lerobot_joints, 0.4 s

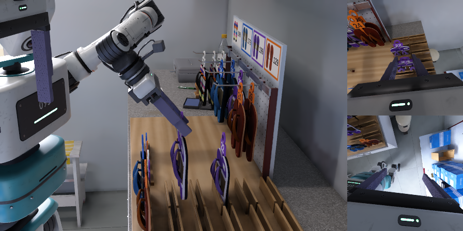R joints -2 140 39 86 -35 115 -151, 311 -311 1345, 0 0 -100, 0 -100 0, 128. L joints 128 24 -97 117 -93 97 110, 461 112 1168, 60 23 -76, 37 -93 1, 49. Torso joints 392. Base. Camera 702 -836 1572, -25 90 -36, 96 28 1
{"right_j1.pos": -2.1, "right_j2.pos": 140.0, "right_j3.pos": 39.1, "right_j4.pos": 86.4, "right_j5.pos": -35.1, "right_j6.pos": 115.1, "right_j7.pos": -150.8, "right_grip.pos": 100, "left_j1.pos": 127.6, "left_j2.pos": 24.4, "left_j3.pos": -97.3, "left_j4.pos": 117.4, "left_j5.pos": -93.4, "left_j6.pos": 96.9, "left_j7.pos": 110.2, "left_grip.pos": 39, "t1.pos": 391.9, "forward.pos": 0.0, "left.pos": 0.0, "turn_left.pos": 0.0}

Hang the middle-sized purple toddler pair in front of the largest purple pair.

{"right_j1.pos": -2.1, "right_j2.pos": 140.0, "right_j3.pos": 39.1, "right_j4.pos": 86.3, "right_j5.pos": -35.2, "right_j6.pos": 115.2, "right_j7.pos": -150.8, "right_grip.pos": 100, "left_j1.pos": 131.0, "left_j2.pos": 44.9, "left_j3.pos": -98.4, "left_j4.pos": 128.2, "left_j5.pos": -94.0, "left_j6.pos": 97.5, "left_j7.pos": 100.2, "left_grip.pos": 35, "t1.pos": 391.5, "forward.pos": 0.0, "left.pos": 0.0, "turn_left.pos": 0.0}
